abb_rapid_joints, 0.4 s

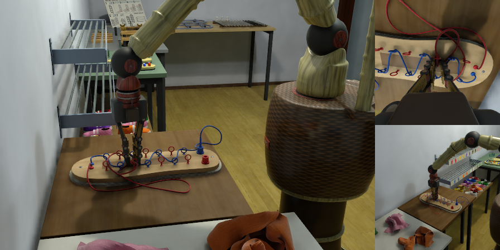R joints -20 32 38 63 0 47 -87, 665 237 45, -1 0 -100, 96 29 -1, 13. Torso joints 202. Camera 576 1277 556, -6 -93 -37, -100 7 1
MoveAbsJ [-20.3,32.2,38.1,62.8,0.4,47.0,-87.1], vmax, fine, tool0;
g_MoveTo 12.9;
Set_torso [202.0];

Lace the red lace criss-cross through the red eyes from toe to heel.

MoveAbsJ [-20.3,32.3,38.1,62.8,0.4,47.0,-87.1], vmax, fine, tool0;
g_MoveTo 0.0;
